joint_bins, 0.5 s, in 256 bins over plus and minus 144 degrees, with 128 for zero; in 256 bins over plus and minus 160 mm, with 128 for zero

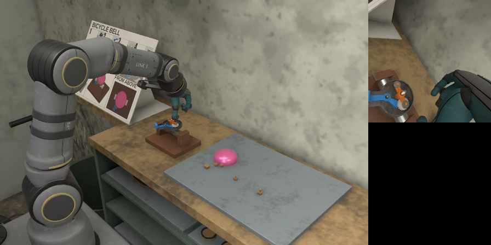R joints 13 8 24 107 4 29 -11, 512 108 109, -1 0 -100, 95 32 0, 25, tips 13 14 91, 13 65 92, 5 36 62. Torso joints 478. Base. Camera -153 -652 634, 58 66 -48, 74 -68 -3

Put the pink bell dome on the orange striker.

144 137 133 119 140 140 93 77 128 128 128 128 128 128 128 128 128 128 128 128 128
